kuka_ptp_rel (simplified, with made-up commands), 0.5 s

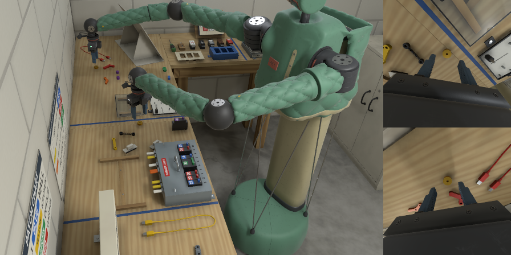R joints 75 81 -88 55 -85 77 9, 623 -1030 67, 0 0 -100, -57 -82 0, 53. L joints 81 -9 -95 75 -98 84 4, 677 -383 65, 0 0 -100, -99 -14 0, 56. Torso joints 728. Base. Camera 1388 973 1137, -49 -63 -60, -82 58 5

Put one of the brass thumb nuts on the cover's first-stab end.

L: PTP_REL {A1 -2.24, A2 -0.42, A3 -1.86, A4 -1.67, A5 -1.37, A6 -2.29, A7 -2.58}
L: GRIP(47.5)
